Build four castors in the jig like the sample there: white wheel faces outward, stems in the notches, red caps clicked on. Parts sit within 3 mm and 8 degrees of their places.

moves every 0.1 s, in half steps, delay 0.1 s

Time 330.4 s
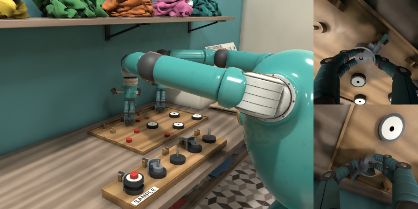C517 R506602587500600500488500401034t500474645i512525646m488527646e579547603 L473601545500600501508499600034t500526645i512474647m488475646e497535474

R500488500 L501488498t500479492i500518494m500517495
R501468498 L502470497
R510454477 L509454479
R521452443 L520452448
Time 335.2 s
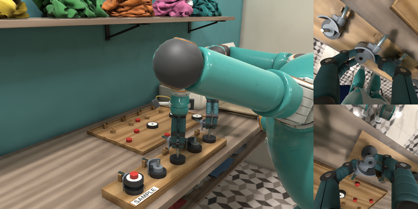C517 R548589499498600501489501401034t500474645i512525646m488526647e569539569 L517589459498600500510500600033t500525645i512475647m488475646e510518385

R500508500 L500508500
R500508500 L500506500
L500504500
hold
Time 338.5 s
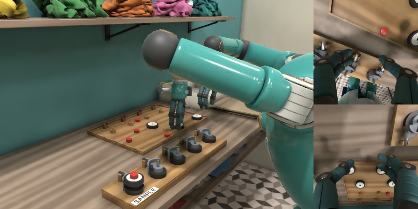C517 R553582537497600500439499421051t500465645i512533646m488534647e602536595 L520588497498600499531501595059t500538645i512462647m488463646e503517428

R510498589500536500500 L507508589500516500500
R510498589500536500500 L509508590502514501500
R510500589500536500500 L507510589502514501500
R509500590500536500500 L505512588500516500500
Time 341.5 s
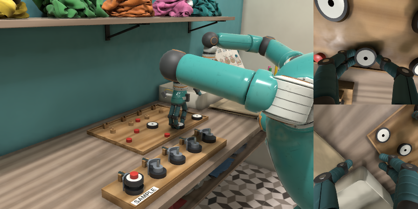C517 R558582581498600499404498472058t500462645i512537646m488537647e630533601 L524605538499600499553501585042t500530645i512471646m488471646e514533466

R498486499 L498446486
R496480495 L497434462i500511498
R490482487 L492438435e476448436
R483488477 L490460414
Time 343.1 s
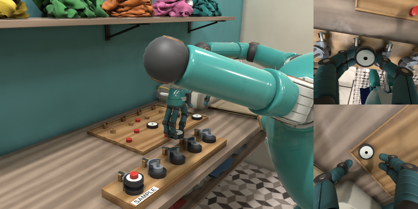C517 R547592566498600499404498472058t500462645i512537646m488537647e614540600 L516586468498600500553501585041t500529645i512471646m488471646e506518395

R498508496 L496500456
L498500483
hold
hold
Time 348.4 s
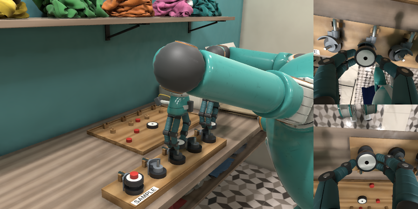C517 R548588496500600497445497417041t500471645i512529646m488529646e569540569 L517589457499600499553501585041t500529645i512471646m488471646e511519383

R500508500 L500508500
R500508500 L500508500
hold
hold
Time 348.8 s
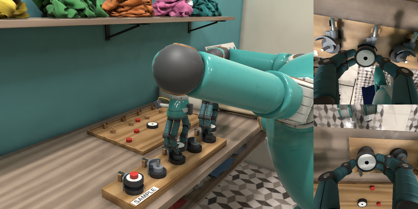C517 R548591497500600496444497417041t500471645i512529646m488529646e569542569 L517591456500600499553501585041t500529645i512471646m488471646e510520384

hold
R501508498 L500508500
R500516500 L500516500
R500520500 L500520500
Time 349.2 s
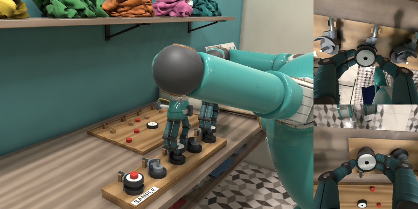C517 R548592497500600496444497417041t500471645i512529646m488529646e569542569 L517592457500600499553501585041t500529645i512471646m488471646e510521384

R500518500 L501518498
L502510501
R500502500 L502504501
hold
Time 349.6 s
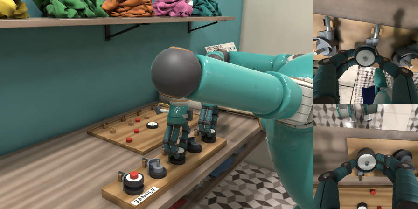C517 R548595497500600496444497417041t500471645i512529646m488529646e569544569 L517595457500600499553501585041t500529645i512471646m488471646e509522384

hold
Rt500507499i500494499m500495500 L500500500t500494499i500505499m500505499
R500498500t500499500i500499500m500499500 L500498500t500501500i500501500m500500501
Rt500499500i500502500m500501500 Lt500501500i500498500m500498500
R500494500t500498500i500503500m500503500 L500494500t500502500i500497500m500497500
R499480504t500497500i500504500m500504500 L498480503t500503500i500496500m500496500
R496468512t500493500i500507500m500507500 L496466512t500507500i500493500m500493500
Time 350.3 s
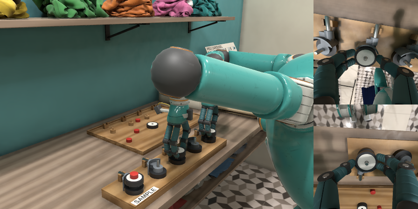C517 R548595497500600496445497417044t500469646i512530647m488530647e569544569 L517595457500600499553501585044t500531645i512470647m488470647e510522384

R485468542 L487464546
R472476572i500504500e539478545 L479474580i500496500
R469488590501500498500e545488550 L475488597t500502500e471488596
R467496591 L474496599
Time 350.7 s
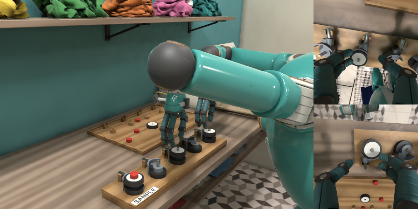C517 R545588505500600496445497417057t500462646i512537647m488536647e574540575 L514587466500600499553501585057t500537645i512463647m488463647e507519393

R467502591502500501500 L475502597
R466504593 L474504599
R466506593 L474506599
R466508593502500501500 L476508600
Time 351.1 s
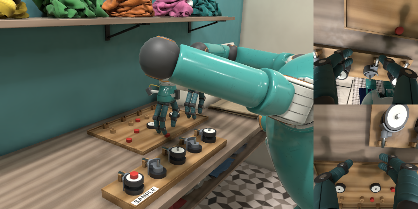C517 R538588526500600497445497417058t500462646i512537647m488537647e584541584 L509587488500600499553501585058t500538645i512463647m488463647e502520415

R467512591 L474512599e505510598
R467514588 L474514596
R466516590 L474516599502500504500
R467518591502500501500 L474518599
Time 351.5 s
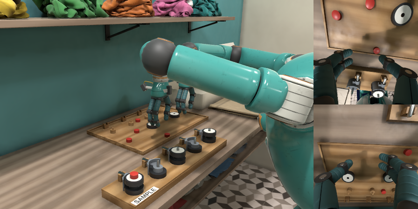C517 R532590544500600497445498417058t500462646i512537647m488537647e591542590 L504589507501600498553501585058t500538645i512463647m488463647e503523436

R467518591 L475518597
R470516585 L476516593
R475514569e502498501 L478514577
R482510549 L483510555
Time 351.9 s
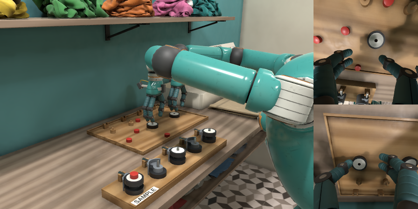C517 R524594566500600497445498417058t500462646i512537647m488537647e594544591 L498593531500600499553501585058t500538645i512463647m488463647e510529458

R490502525503500502500 L491504528
hold
hold
hold
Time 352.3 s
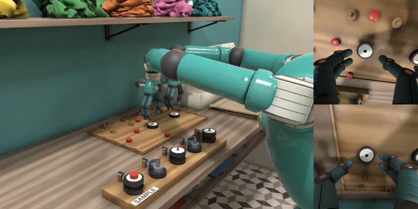C517 R522595573499600498445498417058t500462646i512537647m488537647e594544591 L497595538500600499553501585058t500538645i512463647m488463647e515533467

R500510500 L500510500
R500520500 L500520500
R500534497 L500534500
R500542497500502500500 L500542500
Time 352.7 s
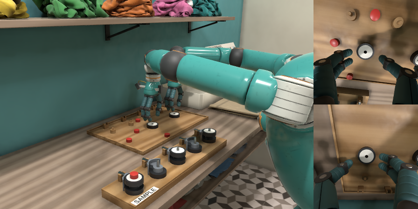C517 R522597573499600499445498417058t500462646i512537647m488537647e594545592 L496597538499600499553501585058t500538645i512463647m488463647e514534466

R501538498 L500538500
R501524498 L500524500
R500510500 L501512498
R500504500
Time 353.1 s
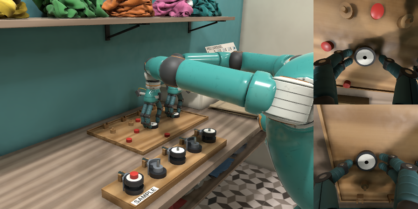C517 R522604572499600499444498417058t500462646i512537647m488537647e594548592 L496604539499600499553501585058t500538645i512463647m488463647e514538467

hold
hold
Rt500504500i500496500m500496500 Lt500496500i500504500m500504500
Rt500512500i500488500m500488500 Lt500488500i500512500m500512500
Rt500512500i500488500m500488500 Lt500488500i500512500m500512500
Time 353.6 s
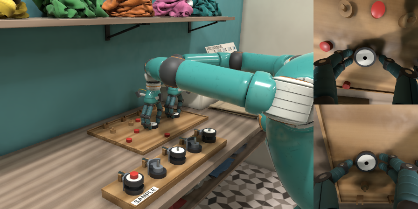C517 R522605572499600499444498417057t500462646i512537647m488536647e594549592 L497605538499600499553501585057t500538645i512463647m488463647e514538466

Rt500502500i500498500m500498500 Lt500498500i500502500m500502500
Rt500505498i500497499m500497499 Lt500495499i500503499m500503499
Rt500511497i500493498m500493498 Lt500489497i500507498m500507498
R501498498t500513496i500491497m500490497 L498498499t500487497i500510498m500509498
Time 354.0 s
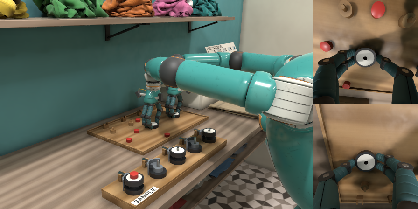C517 R522605572499600499444498417043t500469646i512530647m488530647e594549592 L496605538499600499553501585043t500531646i512470647m488470647e514538466

R502482491i500491498 L502480491m500509498
R505462481t500513497i500489498m500489498 L504460478t500487497i500511498m500511498
R514456450m500490498 L510456445
R520458419 L515460413
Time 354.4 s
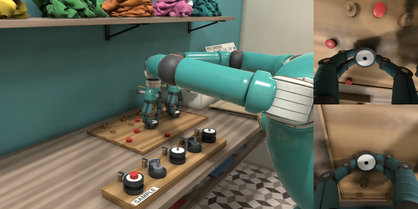C517 R522601570499600499444498417040t500471645i512529646m488528646e594547592 L497600536499600499553501585040t500529645i512472646m488471646e512535464

R523464404e485482491 L517466397e458454394
R525468403e480482487 L519470393e469458393
R526472404e473486482 L520472396e478466394
R526474404e469488478 L518476395e486472398
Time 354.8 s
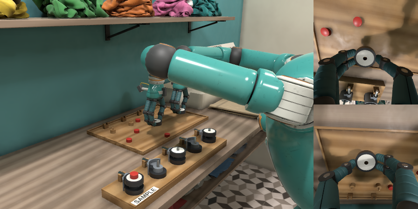C517 R527593551498600499444498417040t500471645i512528646m488528646e591543590 L500593515498600500553501585040t500529645i512472646m488472647e504525442

R526478401e464488472 L518480392
R524482400 L519482391
R524486400 L518488392
R526492401 L519494393
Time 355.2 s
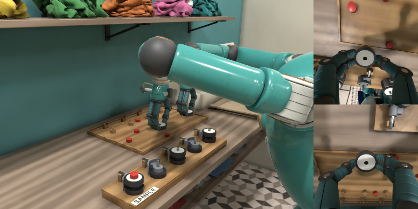C517 R532588529498600499444498417040t500471645i512528646m488528646e583541584 L504588492498600500553501585040t500529645i512472646m488472647e502520418

R527496400 L519496393
R527498400 L519498393
R527500400 L519500393
R525500403e455490437 L517500397
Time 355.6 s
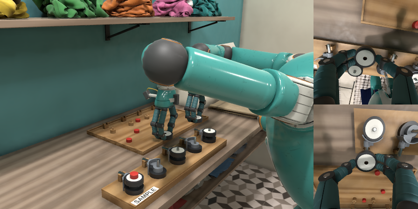C517 R537587510499600499444499417040t500471645i512528646m488528646e572540573 L507587472498600500553501585040t500529645i512472646m488472647e506519395

R521500420 L515500415
R516498444 L512500439
R508500471 L507500468
hold
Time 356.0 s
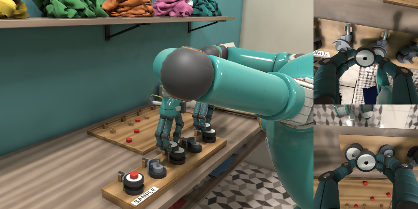C517 R542587490499600499444499417040t500471645i512528646m488528646e564538561 L511587450498600500553501585040t500529645i512472646m488472647e515521376

R499500502
hold
hold
hold
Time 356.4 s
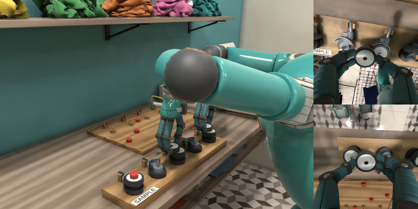C517 R542587489499600499444498417040t500471645i512528646m488528646e564538560 L511587449499600499553501585040t500529645i512472646m488472647e515521375

B501502500
B502509500
L498500499 B504517500
B505524500
B505527500
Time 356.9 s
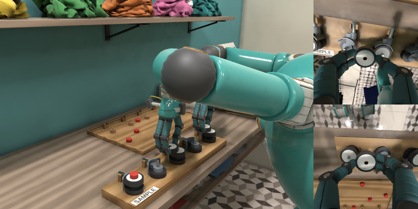C517 R540587486498600498444498417040t500471645i512528646m488528646e561538557 L509587446498600499553502585040t500529645i512472646m488472647e513521372

L498500499 B505525500
B504519500
B502510500
hold
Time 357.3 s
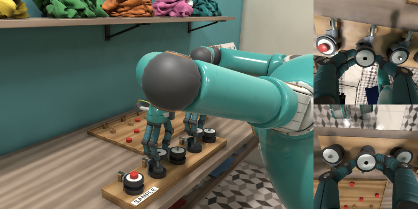C517 R533587477499600499444498417040t500471645i512528646m488528646e554538549 L502587437499600499553501585040t500529645i512472646m488472647e506521364

hold
hold
hold
hold
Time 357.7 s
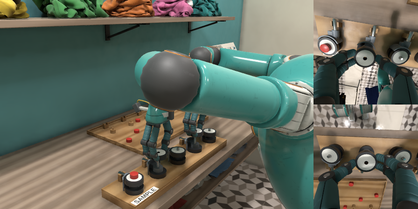C517 R533587477499600499444498417040t500471645i512528646m488528646e554538548 L502587437499600499553502585040t500529645i512472646m488472647e506521363

hold
hold
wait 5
R500508500 L500506500
R498516499498500499500 L498512499
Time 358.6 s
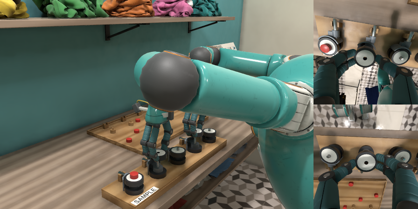C517 R533587477499600499444498417040t500471645i512528646m488528646e554538548 L502587437499600499553502585040t500529645i512472646m488472647e506521363

R498516499 L498514499
R500510500 L500512500
R501508498 L502510501
R500508500 L500506500
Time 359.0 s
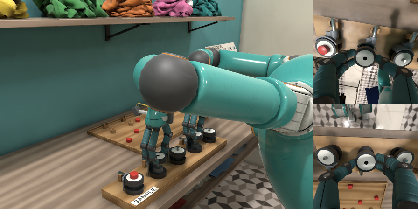C517 R532590477499600498444498417040t500471645i512528646m488528646e554540549 L501590437499600499553502585040t500529645i512472646m488472647e505522363

L500504500
hold
hold
hold
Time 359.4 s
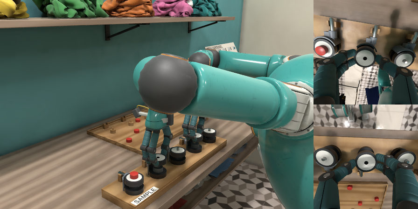C517 R532591477499600498444498417040t500471645i512528646m488528646e554541549 L501591437499600499553502585040t500529645i512472646m488472647e505522364

R500508500 L500508500
R500516500 L500516500
R501520498 L500518500
R501518498 L500518500
R500512500
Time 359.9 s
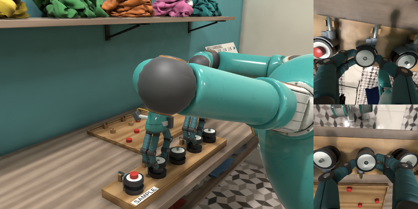C517 R532594477499600498444498417040t500471645i512528646m488528646e554543549 L501594437499600499553502585040t500529645i512472646m488472647e505523364

R500504500
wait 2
Rt500506499i500495499m500495499 Lt500493498i500505499m500505499
R500498500t500501500i500499500m500499500 Lt500500501i500501500m500501500
Rt500499500i500502500m500502500 L500498500t500502500i500499500m500499500
R499494502t500498500i500503500m500503500 L500494500t500502500i500497500m500497500
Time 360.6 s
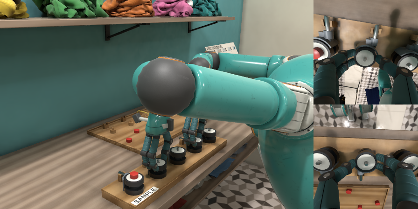C517 R532595477499600498444498417041t500470646i512529647m488528646e554544549 L501595437499600499553502585041t500530646i512471647m488471647e504523364

R499478504t500497500i500504500m500504500 L498478506t500503499i500496500m500496500
R499464514t500492500i500507500m500507500 L495464516t500508500i500492500m500492500
R498466549499498502500t500493500 L488466549500502500500t500507500m500494500
R495476585499496502500 L481476584
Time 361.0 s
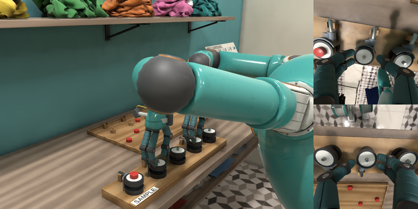C517 R532592478499600498444498417047t500468646i512532647m488532646e555541550 L501591438499600499553501585047t500533645i512468647m488468647e504522365

R495488605 L475488604497504500500i500498500e453490603
R495498605500498500500 L475498604e461494606
R496502603500496500500 L474502602500504500500e471498606
R496504603 L474504602502504501500
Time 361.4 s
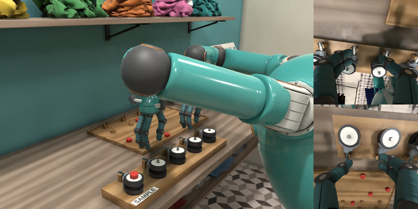C517 R532587496498600497445497416058t500462646i512537647m488537646e566541565 L497587456499600498555502584058t500538646i512463647m488463647e495521386

R495506605500498500500 L475506604
R493508604500498500500 L475510604500502503500
R495508605500496500500e567500544 L475512604500504503500
R495510605e566494539 L474514602500504500500
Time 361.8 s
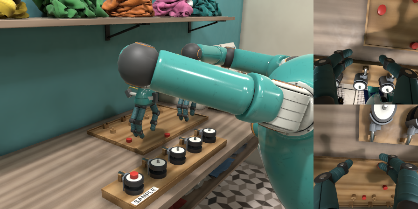C517 R531588522498600497448496415058t500462646i512537647m488537646e581542578 L491588482498600498557503582059t500539646i512463647m488463647e491522409

R494512602502498501500 L474514602500504500500
R494516602502496501500 L474516602500504503500
R494522602 L474518602
R495526595499498502500 L474516599502502501500
